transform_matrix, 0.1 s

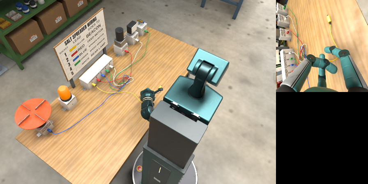R 200 327 80, 59 38 -72, -60 -39 -70, 24, tips 0 29 107, 14 8 152, -13 8 152. Base. Camera -528 -97 1320, 47 32 -83, 57 -82 0
matrix: 0.547 -0.598 0.585 0.200 -0.837 -0.393 0.381 0.327 0.002 -0.698 -0.716 0.080; gripper: 0.024; thumb: 0.000 0.029 0.107; index: 0.014 0.008 0.152; middle: -0.013 0.008 0.152
base: 0.000 0.000 0.000

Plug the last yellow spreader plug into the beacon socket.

matrix: 0.418 -0.650 0.635 0.216 -0.909 -0.301 0.290 0.327 0.002 -0.698 -0.716 0.084; thumb: 0.000 0.029 0.106; middle: -0.013 0.008 0.153
